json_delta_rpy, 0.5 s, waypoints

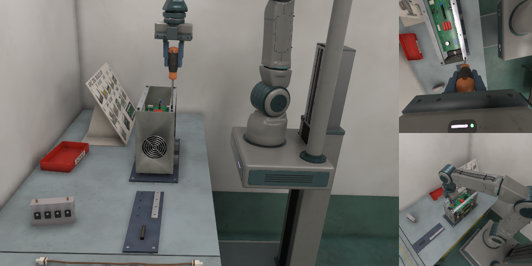R 411 110 410, 0 0 -100, -99 12 0, 31. Base. Camera 388 1250 639, -6 -92 -38, -100 4 6

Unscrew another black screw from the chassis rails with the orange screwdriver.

{"arm": {"position": {"x": -0.4, "y": 0.3, "z": -7.3}, "rotation": {"roll": 0.0, "pitch": 0.1, "yaw": 4.0}, "grip": 0.20}}
